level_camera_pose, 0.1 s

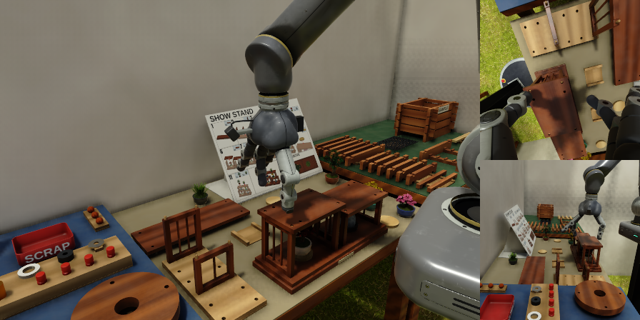R 65 323 682, 1 100 1, -34 -1 94, 103, tips 0 -65 176, 30 123 159, 0 62 178, -30 123 159. Base. Camera 524, -1 35 94, 100 3 0
R516581421501600501466499594103t500500500i500500500m500500500r500500500 B500500500

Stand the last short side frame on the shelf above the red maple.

R511581418501600501443499582103i500503498r500503498
